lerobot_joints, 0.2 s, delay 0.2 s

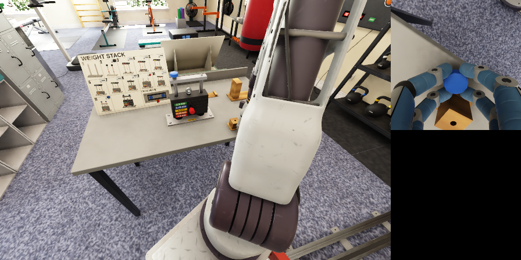R joints 60 27 128 0 26 -161, 515 -365 825, -1 1 -100, -19 98 1, 9, tips 19 -12 146, 18 13 145, -18 13 146, -18 -13 145. Torso joints 356. Base. Head -41 46. Camera 292 138 1329, 53 -45 -72, -65 -76 0
{"j1.pos": 59.5, "j2.pos": 26.7, "j3.pos": 127.5, "j4.pos": -0.2, "j5.pos": 26.3, "j6.pos": -160.5, "grip.pos": 7, "thumb_x.pos": 18.9, "thumb_y.pos": -12.0, "thumb_z.pos": 146.0, "index_x.pos": 18.4, "index_y.pos": 12.8, "index_z.pos": 145.4, "middle_x.pos": -18.4, "middle_y.pos": 12.7, "middle_z.pos": 145.6, "ring_x.pos": -18.4, "ring_y.pos": -13.0, "ring_z.pos": 145.2, "t1.pos": 356.2, "forward.pos": 0.0, "left.pos": 0.0, "turn_left.pos": 0.0, "pan.pos": -40.5, "tilt.pos": 46.1}

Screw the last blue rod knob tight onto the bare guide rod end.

{"j1.pos": 59.5, "j2.pos": 20.6, "j3.pos": 126.3, "j4.pos": -0.2, "j5.pos": 33.6, "j6.pos": -162.0, "grip.pos": 0, "thumb_x.pos": 18.1, "thumb_y.pos": -8.9, "thumb_z.pos": 145.0, "index_x.pos": 18.4, "index_y.pos": 9.7, "index_z.pos": 144.4, "middle_x.pos": -18.4, "middle_y.pos": 8.6, "middle_z.pos": 144.5, "ring_x.pos": -18.4, "ring_y.pos": -10.0, "ring_z.pos": 144.3, "t1.pos": 356.2, "forward.pos": 0.0, "left.pos": -0.1, "turn_left.pos": 0.0, "pan.pos": -40.5, "tilt.pos": 46.1}
